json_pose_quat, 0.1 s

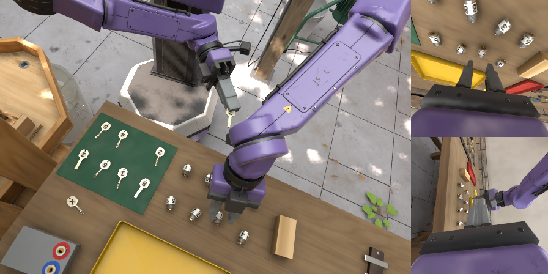R 400 254 124, 82 57 -10, 6 9 99, 2. L 624 292 67, 41 2 -91, -7 100 -1, 30. Camera 714 196 589, -43 3 -90, -24 96 15
{"right": {"position": [0.400, 0.254, 0.124], "rotation": [0.321, 0.331, 0.663, 0.589], "gripper": 0.002}, "left": {"position": [0.624, 0.292, 0.067], "rotation": [0.208, -0.033, 0.978, 0.002], "gripper": 0.030}}

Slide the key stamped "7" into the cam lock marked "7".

{"right": {"position": [0.384, 0.261, 0.128], "rotation": [0.308, 0.358, 0.654, 0.591], "gripper": 0.000}, "left": {"position": [0.629, 0.293, 0.058], "rotation": [0.223, -0.032, 0.974, 0.007]}}
